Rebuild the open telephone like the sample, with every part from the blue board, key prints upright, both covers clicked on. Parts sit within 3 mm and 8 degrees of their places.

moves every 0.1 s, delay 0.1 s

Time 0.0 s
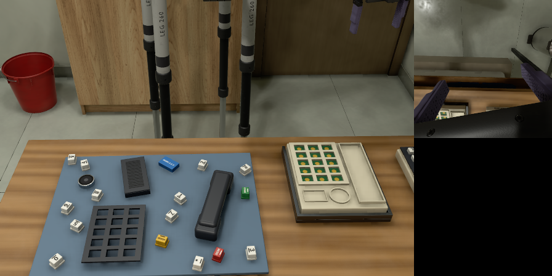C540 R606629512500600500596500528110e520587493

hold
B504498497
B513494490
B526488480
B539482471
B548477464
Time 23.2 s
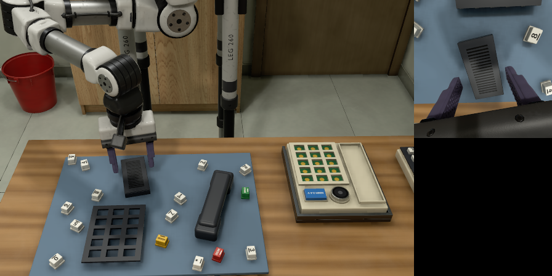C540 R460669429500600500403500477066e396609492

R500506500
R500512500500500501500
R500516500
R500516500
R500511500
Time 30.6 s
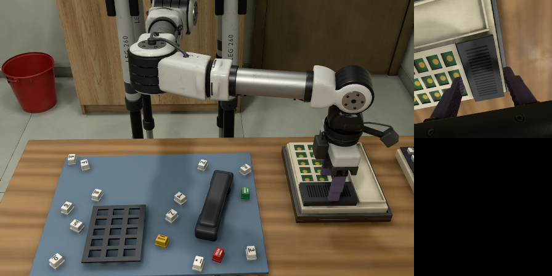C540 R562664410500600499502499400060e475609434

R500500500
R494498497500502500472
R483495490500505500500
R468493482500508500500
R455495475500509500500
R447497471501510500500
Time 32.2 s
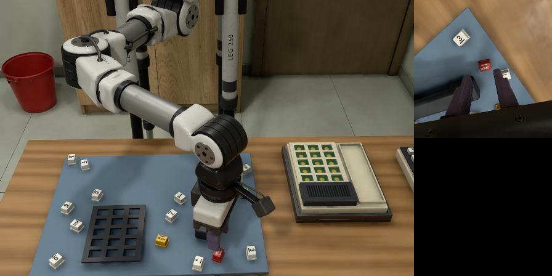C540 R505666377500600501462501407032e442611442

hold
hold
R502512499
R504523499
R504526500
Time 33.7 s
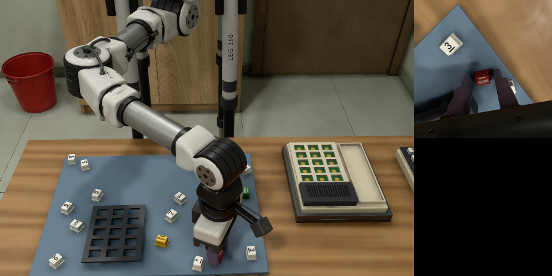C540 R505677377499600500461500408029e442616441

hold
R500497500
R503487502
R508476506500497500500
R526475518500484500500
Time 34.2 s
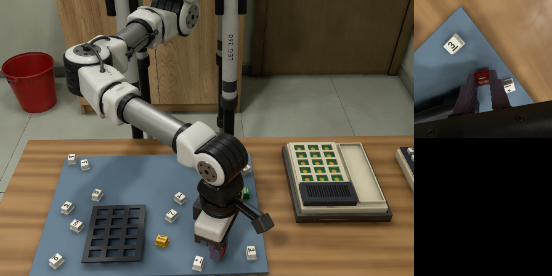C540 R506673378499600500461500408019e443615441

R544481530500469500500
R553487536500459500500
R554490537501455500500
R554492538501452500500
R555493539501451500500
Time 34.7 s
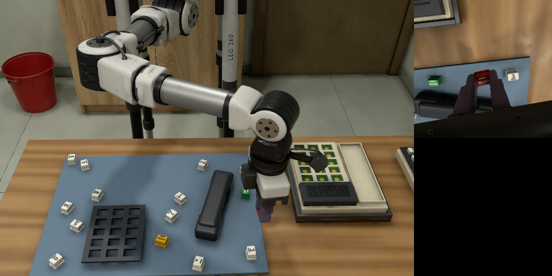C540 R530665394499600500524500403019e450610439

R555494538500450499500
R555496538500450499500
R554498538500451500500
R553500537501453500500
R544504531501457500500
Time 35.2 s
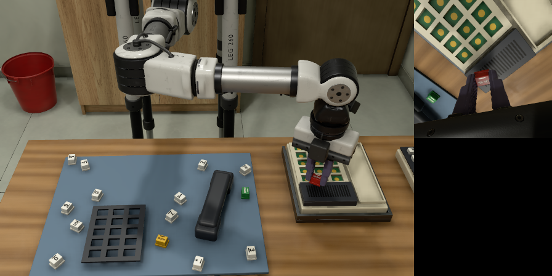C540 R558662414499600499591501459019e469610434

R532507522500463500500
R517506511500477499500
R505503504500491499500
hold
hold
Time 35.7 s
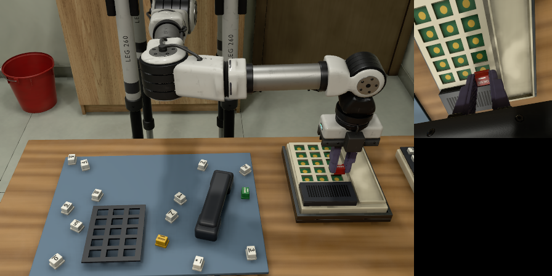C540 R570665422500600500600500503019e481612434

R500505499
R500511499500501500500
R500512500
R500509500
R500507500
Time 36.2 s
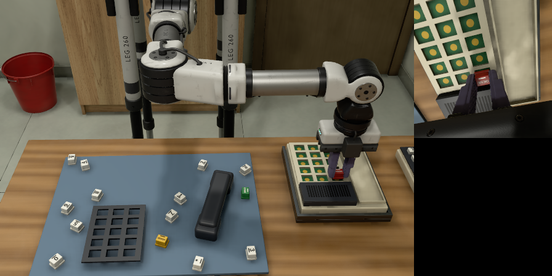C540 R570668422500600500600500502019e481614433

R500506500
R500504500
hold
hold
R500501499500500500510
R500501499500500500503
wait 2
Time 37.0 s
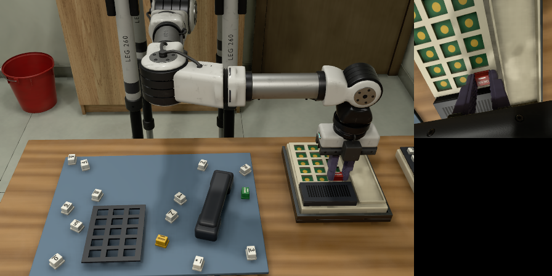C540 R570670422500600500600500502019e481615433

R500501500
hold
hold
hold
R500486500e501498500
R495473498e496490501
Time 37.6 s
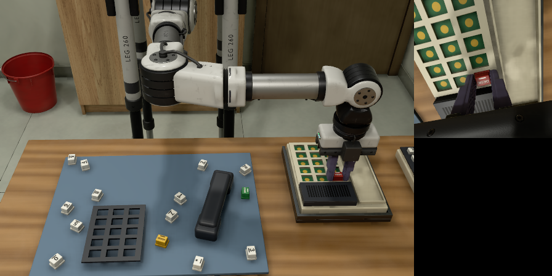C540 R570670422500600500600500502022e481615433

R476474490500502500500e478487502
R455484481500504500500e459493503
R443493476500505500500
R441497476501506500500
R442499476501506500500
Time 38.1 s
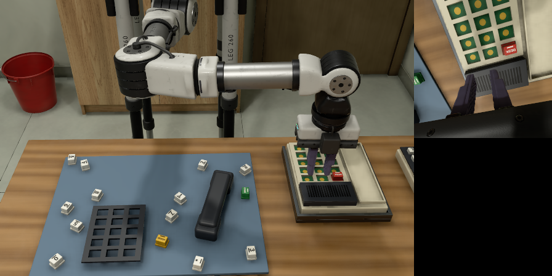C540 R554661415500600499600500497022e466611435

R442500475500506500500
R441502475500506501500
R441503475500506501500
R441504476500506500500
R441504476500507500500
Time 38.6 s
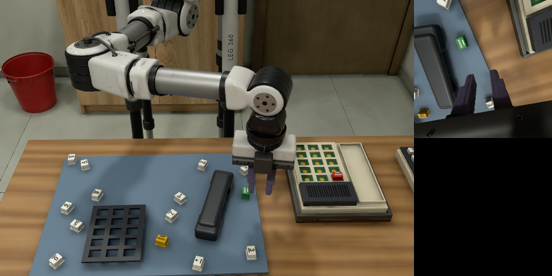C540 R523661402500600500599500486022e443612441

R441505475500507501500
R442507475500506501500
R443509476500506500500
R445510477500505500500
R455512481500505500500e486509510
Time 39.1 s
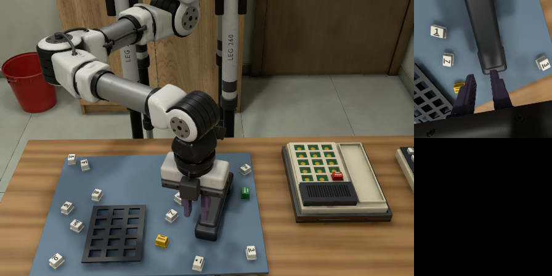C540 R492664389500600500597500474022e427614450

R468514487500505501500e491509506
R484510493e495507504
hold
hold
hold
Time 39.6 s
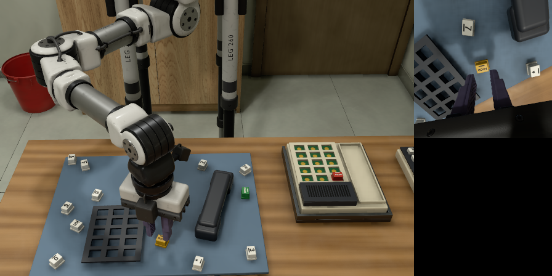C540 R478670383500600501595501469022e422618453

hold
R500500500
R500503502500500500510
R501509504
R502515505
R501518503
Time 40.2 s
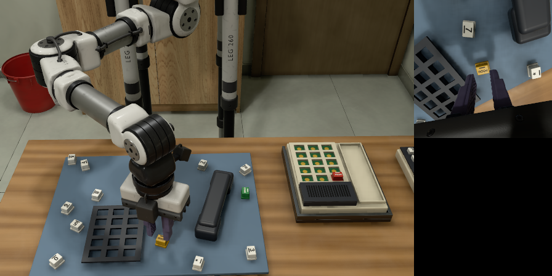C540 R478671384499600500595501468022e422618454

R500515501
R500508500
hold
hold
hold
hold
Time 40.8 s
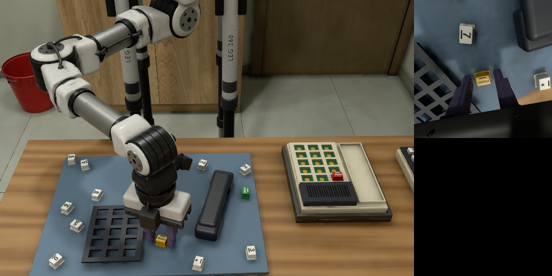C540 R478676385499600500595501469032e421621454

R500500500500500500483
hold
hold
hold
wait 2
R501492500
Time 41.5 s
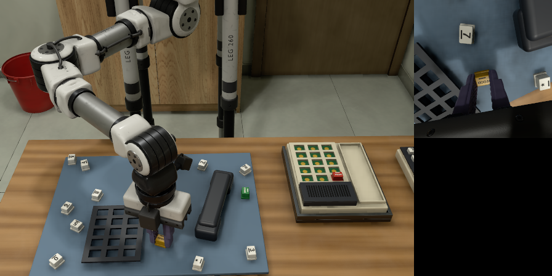C540 R478677385499600500595501469019e421621454

R503478501500500500496
R515470507500499500500
R536473517500497500500
R553479523500495500500
R560485526500493500500
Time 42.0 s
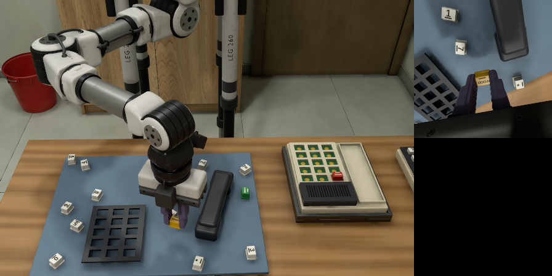C540 R488665389499600500596500471019e424616453

R561489527500493500500
R561493527500493499500
R561495527501493499500
R561496527501493500500
R561497527500492500500
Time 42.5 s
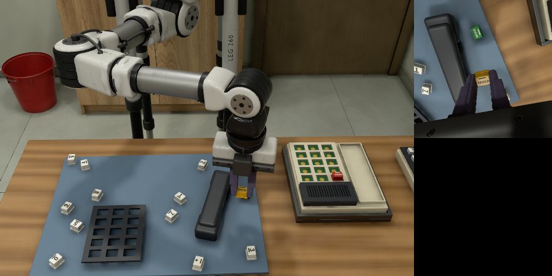C540 R520661403500600500599500484019e438612444

R561499527500492500500e544501483
R561501527500493499500
R561504527500493499500
R554507524500494500500
R542510519500494500500
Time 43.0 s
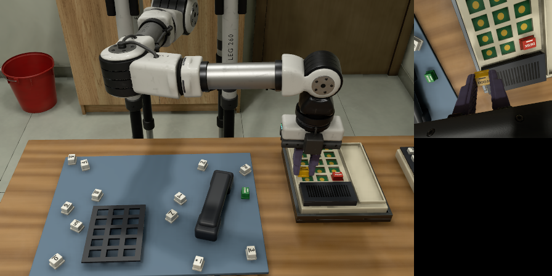C540 R553661418499600500600501497019e462611435

R526509512499495499500
R511505505
R503501501
hold
hold
R499506500
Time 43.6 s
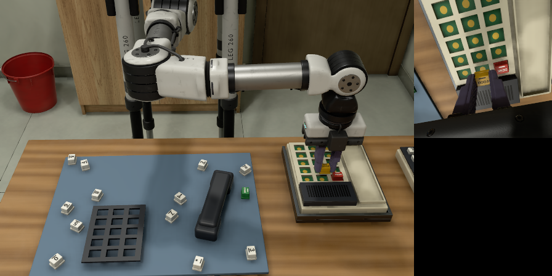C540 R562664422500600499600500502019e473612434

R499512500
R500512500
R500509500
R500507500
R500506499
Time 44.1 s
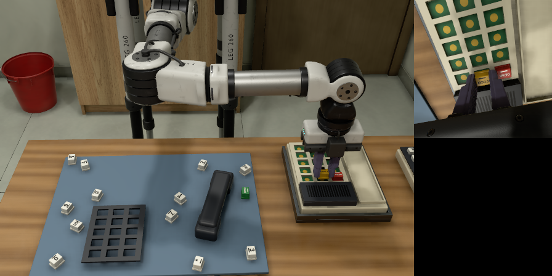C540 R562668422500600499600500502019e473614434

R500504499
hold
hold
R500500500501500500510
R500500500501500500503
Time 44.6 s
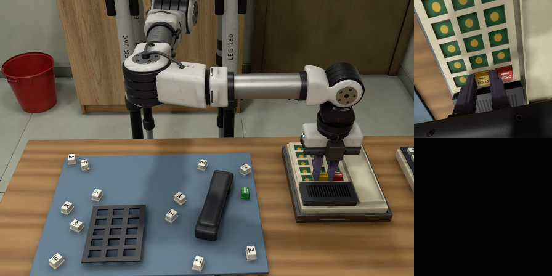C540 R562670422500600499600500502019e473615434

hold
hold
hold
hold
hold
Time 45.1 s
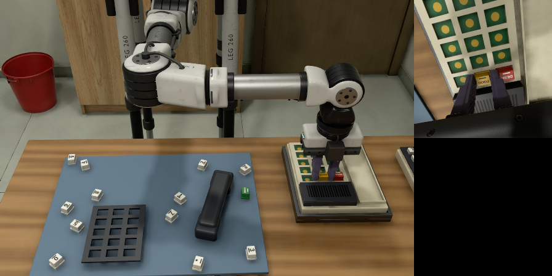C540 R562670422500600500600500502022e473615433

hold
R499486500
R496474500500503500500
R480478498500516500500
R463492495500531501500
R453502493500541501500
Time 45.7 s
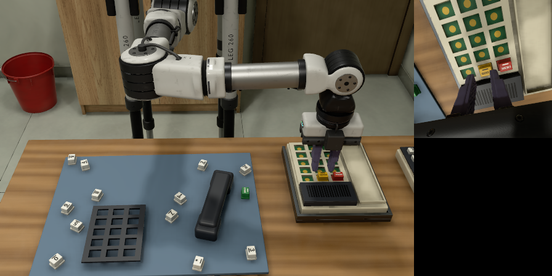C540 R559663421500600500600500493022e470612434

R453504494500546500500
R453505495500548500500
R453507494501549500500e459502514
R454508494501549500500e459504516
R458509495501547500500
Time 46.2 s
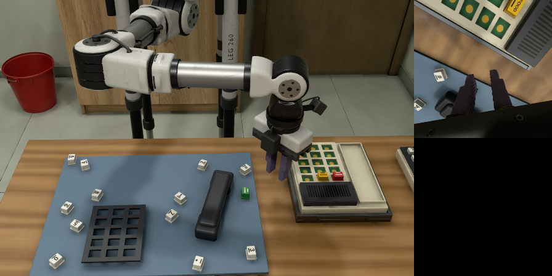C540 R534665418500600500563500422022e447610440

R467509496500544501500
R478509497500538501500
R489506498500524500500
R496502500500509500500
R500500500
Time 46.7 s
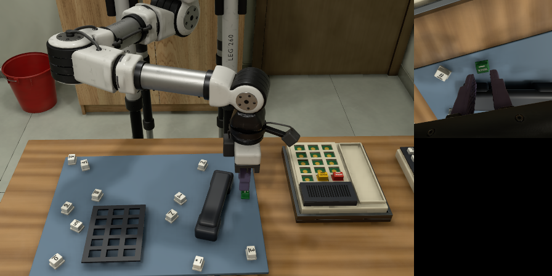C540 R519669416500600500497500400022e434611446

hold
hold
hold
R503506500500500500510
R505513500
R504518500
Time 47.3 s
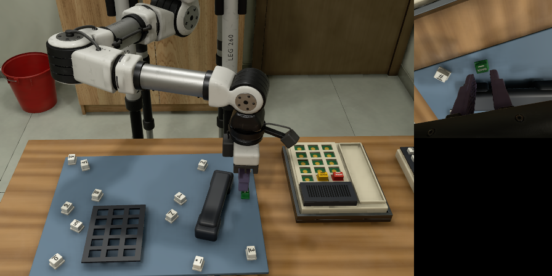C540 R519670416500600500496500400022e434611446

R501517500
R500511500
hold
hold
hold
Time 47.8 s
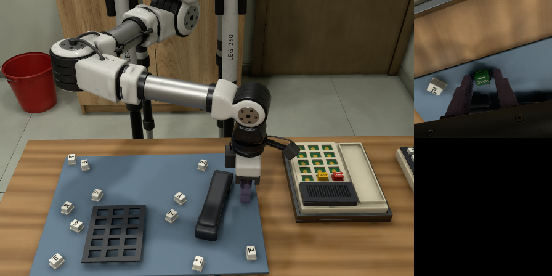C540 R520677416500600500496500400032e435614445

hold
hold
R500500500500500500483
hold
hold
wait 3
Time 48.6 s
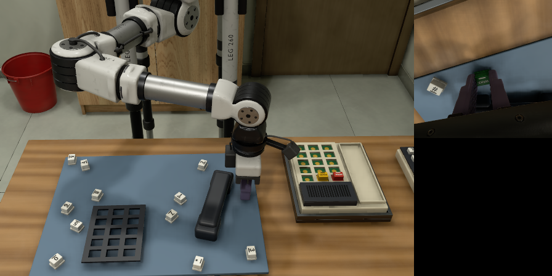C540 R520677416500600500496500400019e435614445

R500492500
R501479500500500500496
R509473502500491500500
R523479504500476500500
R534488505500463500500
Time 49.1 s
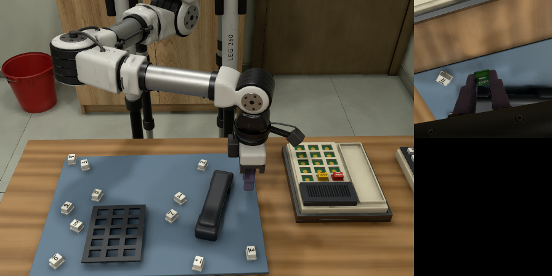C540 R523669417500600500505500400019e436611445

R537492505500456500500
R537493506500453500500
R538493506500452500500
R537495505499451500500
R535496505499452499500
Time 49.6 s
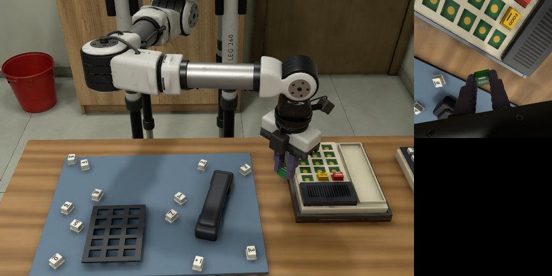C540 R542664420499600500577501436019e453610438

R529499505500455499500
R521501503500458500500
R512502502500468500500
R505501501500484500500
hold
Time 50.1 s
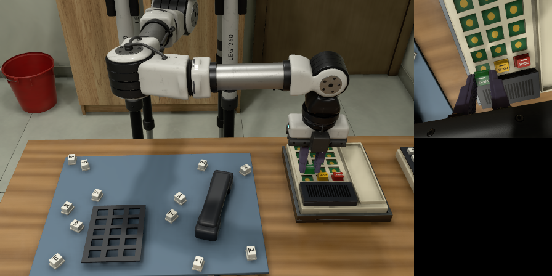C540 R554664421500600500600500501019e465612435

hold
hold
R499506500
R499512500
R500513500
R501510500
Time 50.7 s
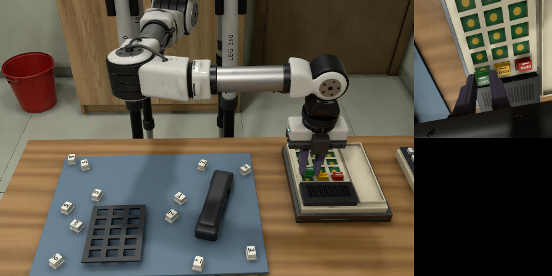C540 R554667421500600500600500502019e465613435

R500507500
R500506500e501508499
Re499505500
hold
hold
